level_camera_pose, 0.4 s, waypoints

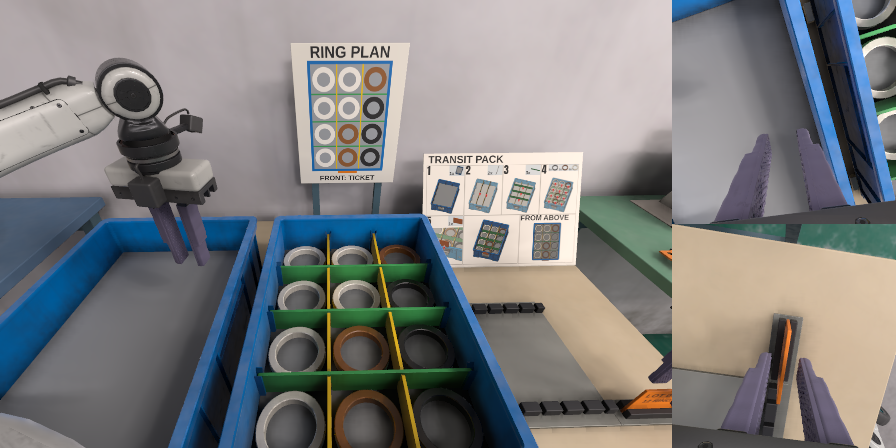R 530 487 233, 0 100 0, 3 0 -100, 28. L -242 336 379, 0 100 0, 99 0 -14, 28. Base. Camera 1291, 0 58 81, 100 0 0
R632622308500600500503500400028 L440584345500600500599500486028 B500500500

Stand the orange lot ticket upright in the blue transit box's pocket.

R632621308500600500503500400000
